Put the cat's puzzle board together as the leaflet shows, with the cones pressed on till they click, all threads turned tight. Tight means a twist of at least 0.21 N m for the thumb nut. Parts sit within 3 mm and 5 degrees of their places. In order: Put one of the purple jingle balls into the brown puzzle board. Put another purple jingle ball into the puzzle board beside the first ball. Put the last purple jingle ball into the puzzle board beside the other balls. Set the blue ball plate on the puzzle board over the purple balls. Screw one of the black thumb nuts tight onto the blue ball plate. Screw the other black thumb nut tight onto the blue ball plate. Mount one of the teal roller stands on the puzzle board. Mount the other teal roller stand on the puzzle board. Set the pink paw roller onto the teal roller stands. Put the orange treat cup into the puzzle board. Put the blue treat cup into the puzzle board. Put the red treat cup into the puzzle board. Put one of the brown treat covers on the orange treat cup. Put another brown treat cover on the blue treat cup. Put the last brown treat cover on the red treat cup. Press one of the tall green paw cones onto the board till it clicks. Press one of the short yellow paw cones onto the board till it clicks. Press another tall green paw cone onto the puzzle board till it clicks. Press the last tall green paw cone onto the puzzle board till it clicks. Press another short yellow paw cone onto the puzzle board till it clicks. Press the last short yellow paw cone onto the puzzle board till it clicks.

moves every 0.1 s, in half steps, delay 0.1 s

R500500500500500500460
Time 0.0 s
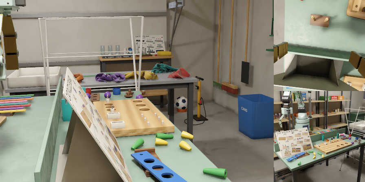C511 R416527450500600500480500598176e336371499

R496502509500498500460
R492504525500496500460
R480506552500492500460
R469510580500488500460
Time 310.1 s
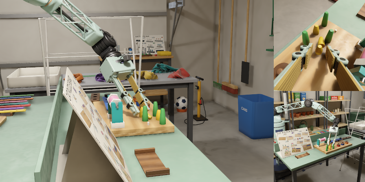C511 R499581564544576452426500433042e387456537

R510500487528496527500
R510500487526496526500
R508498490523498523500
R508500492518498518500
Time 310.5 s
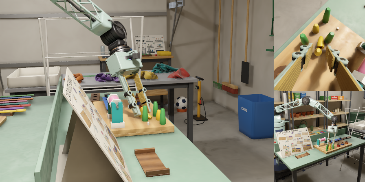C511 R501581562531589467428500431042e393448526

R506500496512498512500
hold
hold
hold
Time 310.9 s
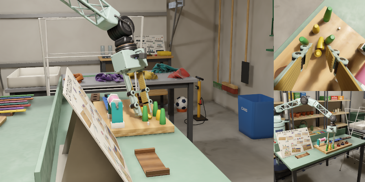C511 R502581561524594475429500430042e397446521

hold
hold
R500500500500498500495
R500502500499496497490
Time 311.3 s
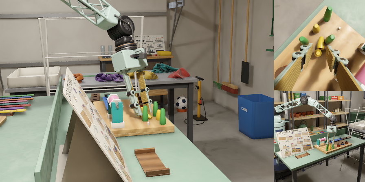C511 R502581561524594476429500430042e397446521

R502500501499492497500
R503500503499488497487
R504500502498482499500
R502502501498480499497
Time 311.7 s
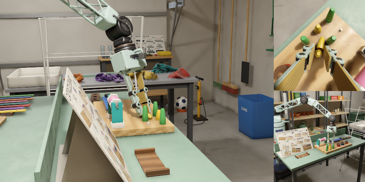C511 R502581561527593476434500425028e396444521

R504500500499482497500
R503502499499484497500
hold
R500500500
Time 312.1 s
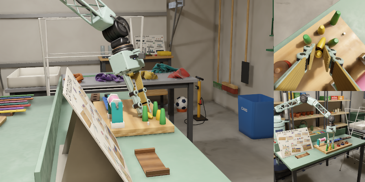C511 R503581561531593479444500417026e395441520

hold
hold
R500500500502510505504
R501500498505520509500
R503502497507526509500
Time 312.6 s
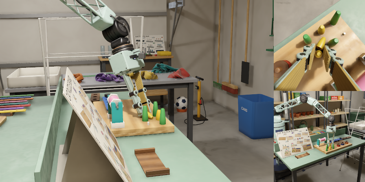C511 R503581561530593479442500418026e396442520

R502502496507524509496
R503502499504516506500
R503502499502508501500
hold
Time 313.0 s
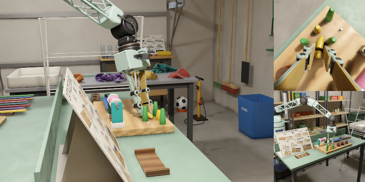C511 R503581560521596479430499429026e399447519

R501502498500498500500
R502500501500490500500
R502498501500482500500
R499498502500476500500
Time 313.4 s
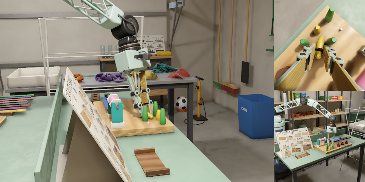C511 R504582560521595479431500428026e399447518

R501500503500474500500
R502500501500476500500
R502500501502478501500
hold
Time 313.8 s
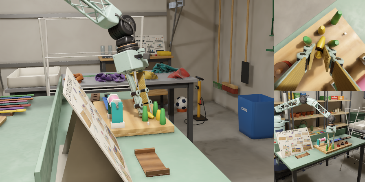C511 R504582561525595483445499417026e398443517

hold
R500500500500500500500
hold
hold
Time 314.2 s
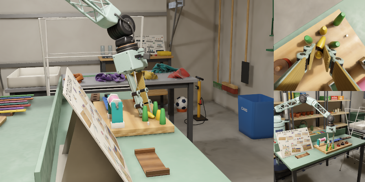C511 R504581561526596485450500414026e398441516

hold
R500500500498506499500
R500500500499512497505
R499502502499510497500
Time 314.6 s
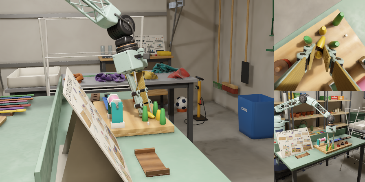C511 R504581561525595484447500415025e398441517

hold
hold
hold
R500500500500500500496
hold
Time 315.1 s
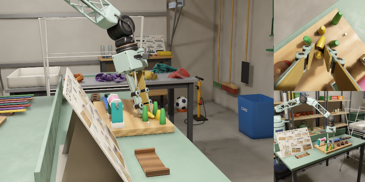C511 R504582561526595483445500417031e398442518

hold
hold
hold
hold
R501500498497500497500
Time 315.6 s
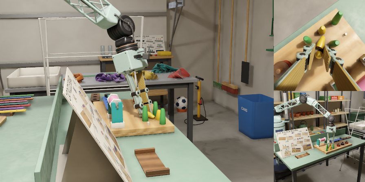C511 R504582561526595483445500417027e398442518

R501500498493498491500
R503498499491498485500
R505498498490500483500
R506500496488502482500
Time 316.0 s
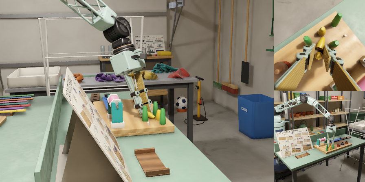C511 R504581561532592479445500416027e396441520

R505500498486500481500
R503498497487500479500
R505498498487500479500
R505500498487500479500
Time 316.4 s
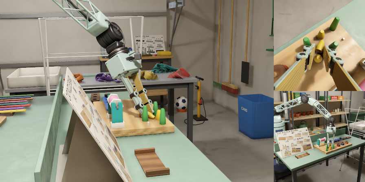C511 R505581560544585471445500417027e393441524

R504502500487500479500
R503500497490500483500
R503500497490500487500
hold
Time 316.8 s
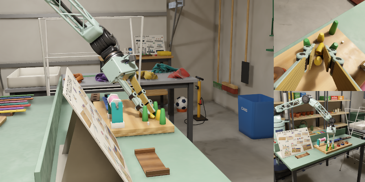C511 R506581559553577465445500416027e390443529

hold
R501500498499502497500
R500500500
hold
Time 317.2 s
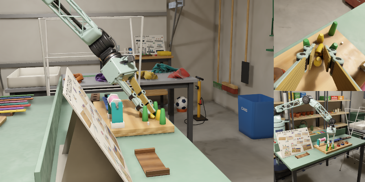C511 R506582559555575463444500417026e389445530

hold
R500500500500500500473
hold
hold
hold
